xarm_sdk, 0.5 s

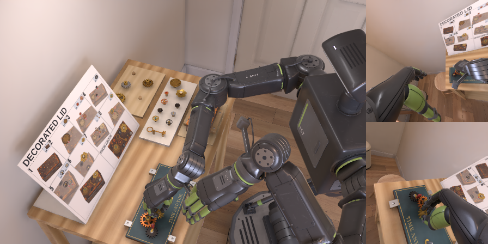R 578 92 40, 0 -1 -100, 99 17 0, 6, tips 14 35 124, 24 57 125, 6 55 125, -10 43 56, -22 42 51. L 459 229 326, 0 0 -100, -100 -8 0, 96, tips 15 12 123, 21 -106 124, 4 -106 125, -13 -107 122, -28 -104 102. Base. Camera 594 633 1148, -10 -62 -78, -99 15 1
right.set_servo_cartesian([578.4, 92.3, 40.2, -179.8, 0.8, 99.6])
right.set_gripper_position(50)
right.move_thumb(14.3, 35.4, 124.1)
right.move_index(23.6, 57.0, 124.7)
right.move_middle(6.1, 55.2, 125.0)
right.move_ring(-9.8, 42.6, 56.0)
right.move_little(-22.0, 41.5, 51.0)
left.set_servo_cartesian([459.2, 228.9, 325.6, 179.9, 0.1, -85.5])
left.set_gripper_position(850)
left.move_thumb(15.1, 12.0, 123.1)
left.move_index(21.1, -105.7, 124.2)
left.move_middle(4.0, -106.2, 125.3)
left.move_ring(-12.6, -106.9, 121.5)
left.move_little(-28.2, -104.4, 102.2)
base.move(0.0, 0.0, 0.0)

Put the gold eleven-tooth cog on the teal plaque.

right.set_servo_cartesian([578.5, 92.3, 33.8, -180.0, 1.0, 103.0])
right.set_gripper_position(0)
right.move_thumb(14.4, 44.7, 121.1)
right.move_index(22.5, 52.5, 123.6)
right.move_middle(5.7, 49.6, 122.1)
right.move_ring(-9.9, 42.7, 55.8)
right.move_little(-21.7, 41.6, 50.9)
left.set_servo_cartesian([459.2, 228.9, 325.5, 179.9, 0.1, -85.5])
